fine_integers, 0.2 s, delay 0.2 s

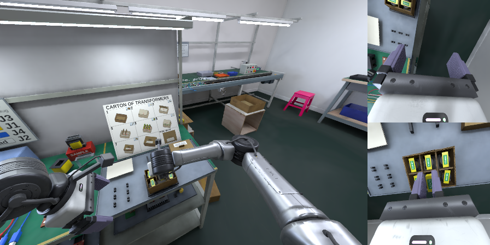R 557 -223 116, 48 -16 -86, -32 -95 0, 16. L 485 -9 253, -4 -41 -91, -97 24 -6, 94. Base. Camera 225 -61 607, 61 -57 -55, -69 -73 0
55744,-22348,11597,29117,-4854,7914,1554,48528,-946,25348,17202,-22283,4421,9400,0,0,0

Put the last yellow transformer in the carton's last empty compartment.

55749,-22346,8375,29185,-4879,7796,1436,48520,-942,25343,17202,-22282,4419,9400,-1,-4,-1
